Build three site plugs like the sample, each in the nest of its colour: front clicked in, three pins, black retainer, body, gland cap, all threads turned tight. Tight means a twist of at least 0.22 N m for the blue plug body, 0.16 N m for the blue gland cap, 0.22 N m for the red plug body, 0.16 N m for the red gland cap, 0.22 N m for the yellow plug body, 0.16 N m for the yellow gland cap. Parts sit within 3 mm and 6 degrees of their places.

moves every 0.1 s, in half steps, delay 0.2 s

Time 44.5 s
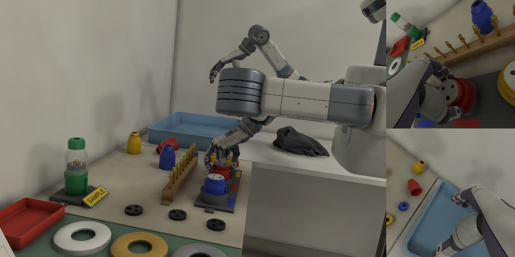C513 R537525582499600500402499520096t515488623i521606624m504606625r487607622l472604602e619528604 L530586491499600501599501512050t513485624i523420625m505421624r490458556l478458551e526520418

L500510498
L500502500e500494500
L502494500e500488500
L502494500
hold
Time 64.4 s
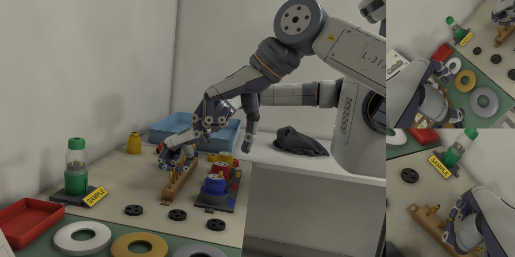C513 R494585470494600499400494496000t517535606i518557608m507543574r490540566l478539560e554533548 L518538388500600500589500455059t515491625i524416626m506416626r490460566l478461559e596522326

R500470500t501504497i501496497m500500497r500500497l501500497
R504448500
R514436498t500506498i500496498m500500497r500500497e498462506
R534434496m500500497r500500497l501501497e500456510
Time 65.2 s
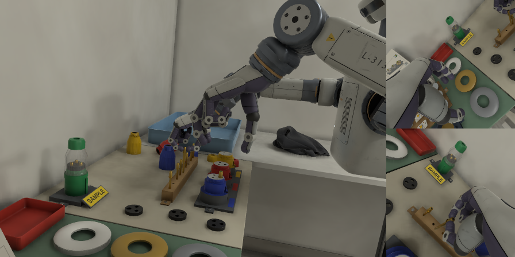C513 R500570469494600499400493496000t517536606i519555607m507543569r490540561l479540555e554524550 L518538388500600500589500455059t515491625i524416626m506416626r490460566l478461559e596522326

R550482492m500500497r500501498l500500498
R528494494 L500500500
hold
R502500500t501505498m500501498r499501499l500501499
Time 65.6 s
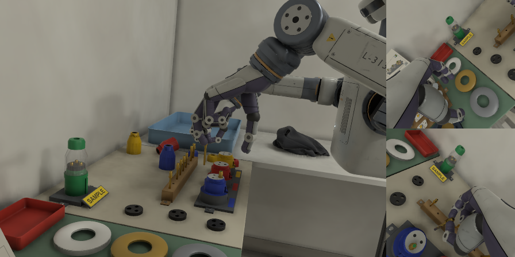C513 R515561467493600499400493496000t517536606i519555608m507543565r491540558l479540552e554521551 L518538388500600500589500455059t515491625i524416626m506416626r490460566l478461559e596522326

hold
hold
R520502494m500501500r500501499l500501499
R536506488
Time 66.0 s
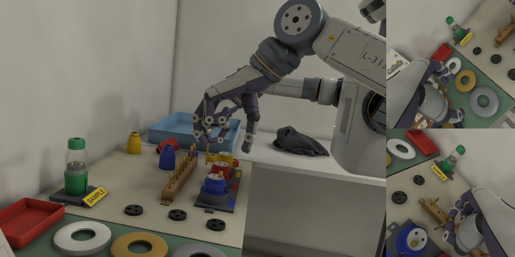C513 R516561467494600499400494496000t517536606i519555608m507544563r490541557l479541552e554521551 L518538388500600500589500455059t515491625i524416626m506416626r490460566l478461559e596522326

R536516488
R522526492e498508494
R508528498
R502524500
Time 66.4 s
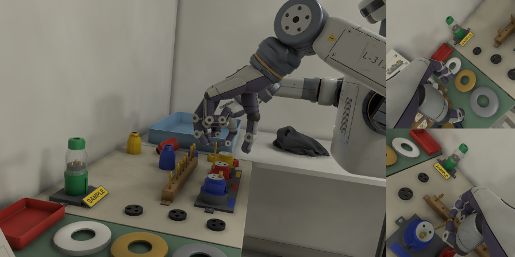C513 R521564465494600499400494496000t517536606i519555608m507545563r490542556l478542551e553522550 L518538388500600500589500455059t515491625i524416626m506416626r490460566l478461559e596522326

R500520500
R500516500
R500510500
hold
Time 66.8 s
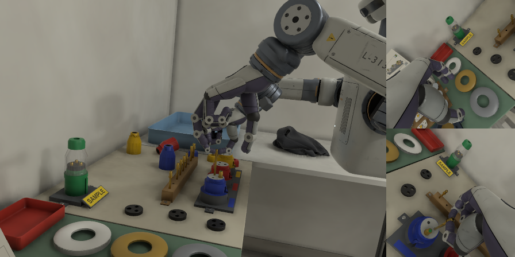C513 R522568465494600499400494496000t517536606i519555608m507545563r490542556l478542551e553524550 L518538388500600500589500455059t515491625i524416626m506416626r490460566l478461559e596522326

hold
hold
R500516500
R500534502
R502546502
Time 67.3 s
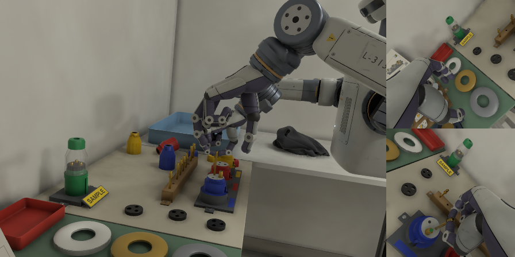C513 R522569465494600499400494496000t517536606i519555608m507545563r490542556l478542551e553525550 L518538388500600500589500455059t515491625i524416626m506416626r490460566l478461559e596522326

R502544502
R502536502
R502526502t501504498i501496498r500501500e502510500
R500520500t500501499i500499499e500502500
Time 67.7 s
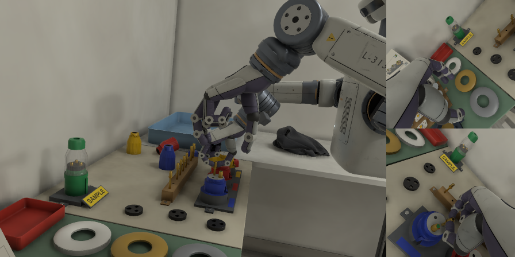C513 R522578465494600499400494496000t517536606i519555608m507545563r490542556l478542551e554529550 L518538388500600500589500455059t515491625i524416626m506416626r490460566l478461559e596522326

R500516500t500499500i500501500r500499500
R500510500t500496500i500503500r500499500
R500504500t500495502i499505500
Rt500493501i499509500m500499505r500499504l500499504
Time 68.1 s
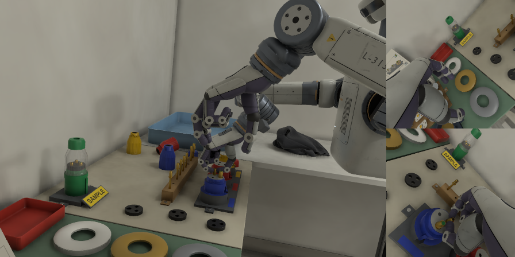C513 R522582465494600499400494496001t517535606i519556608m507545563r490542556l478542551e554531550 L518538388500600500589500455059t515491625i524416626m506416626r490460566l478461559e596522326

Rt500497500i499506500m500500506l500499503
Rm500500506r500499508l501498506
R500488500t500501499m499500506l500500503
R498470500l500500503
